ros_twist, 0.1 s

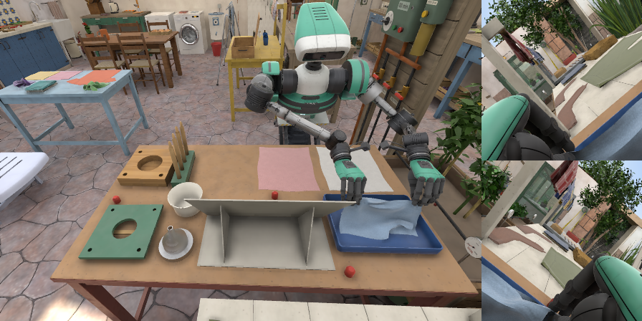R 706 43 112, 54 4 -84, 83 10 54, 0, tips 15 35 126, 22 49 125, 4 50 127, -12 47 122, -27 49 110. L 708 232 112, 53 -9 -84, -82 17 -54, 0, tips 14 -37 125, 20 -50 126, 4 -49 126, -13 -47 122, -27 -49 110. Base. Camera 1206 -295 696, -77 -5 -63, -3 100 -3

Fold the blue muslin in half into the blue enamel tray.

right_twist: {linear: {x: 0.089, y: -0.003, z: 0.124}, angular: {x: 0.00, y: 0.00, z: 0.00}}
right_gripper: {position: 0.000}
right_thumb: {thumb_x: 0.000, thumb_y: 0.000, thumb_z: 0.000}
right_index: {index_x: 0.000, index_y: 0.000, index_z: 0.000}
right_middle: {middle_x: 0.000, middle_y: 0.000, middle_z: 0.000}
right_ring: {ring_x: 0.000, ring_y: 0.000, ring_z: 0.000}
right_little: {little_x: 0.000, little_y: 0.000, little_z: 0.000}
left_twist: {linear: {x: 0.084, y: 0.005, z: 0.122}, angular: {x: 0.00, y: 0.00, z: 0.00}}
left_gripper: {position: 0.000}
left_thumb: {thumb_x: 0.000, thumb_y: 0.000, thumb_z: 0.000}
left_index: {index_x: 0.000, index_y: 0.000, index_z: 0.000}
left_middle: {middle_x: 0.000, middle_y: 0.000, middle_z: 0.000}
left_ring: {ring_x: 0.000, ring_y: 0.000, ring_z: 0.000}
left_little: {little_x: 0.000, little_y: 0.000, little_z: 0.000}
cmd_vel: {linear: {x: 0.000, y: 0.000}, angular: {z: 0.00}}
